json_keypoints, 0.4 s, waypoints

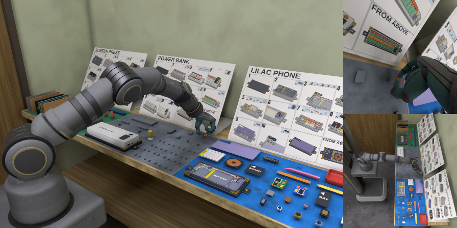R 665 -110 19, 0 0 -100, 81 -58 0, 4, tips 15 26 90, 15 49 92, 5 36 57. Base. Camera -184 -594 494, 74 57 -37, 60 -80 -2
{"arm": {"points": [665.3, -109.6, 138.7, 655.5, -102.9, 18.7, 674.6, -116.7, 18.7], "thumb": [14.7, 26.4, 90.3], "index": [15.2, 48.5, 91.9], "middle": [5.3, 36.5, 57.4]}, "base": [0.0, 0.0, 0.000]}

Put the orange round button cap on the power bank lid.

{"arm": {"points": [641.5, -82.6, 184.8, 632.9, -76.3, 64.8, 649.9, -88.3, 64.8], "thumb": [14.8, 30.1, 89.0], "index": [16.2, 46.1, 90.0], "middle": [5.3, 36.5, 57.8]}, "base": [0.0, 0.9, 0.000]}
